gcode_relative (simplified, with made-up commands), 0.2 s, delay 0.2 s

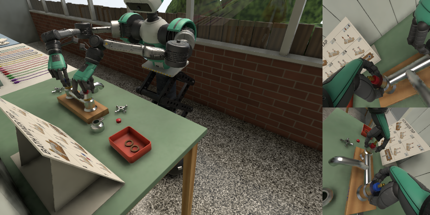R 616 -91 964, -1 -1 -100, 47 88 -1, 39, tips 15 19 124, 24 73 125, 6 73 125, -10 43 56, -22 42 51. L 617 89 964, 0 0 -100, -100 -5 0, 39, tips 15 -19 124, 24 -73 126, 7 -73 125, -10 -43 56, -22 -42 51. Base. Camera 943 839 1380, -61 -56 -56, -66 75 -4

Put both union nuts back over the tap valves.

T1 G91 G1 X0.2 Y-0.6 Z-0.7 A-0.1 B0.2 C-18.8 S23.6
T2 G91 G1 X0.0 Y0.0 Z0.0 A-0.1 B-0.1 C-18.8 S23.6
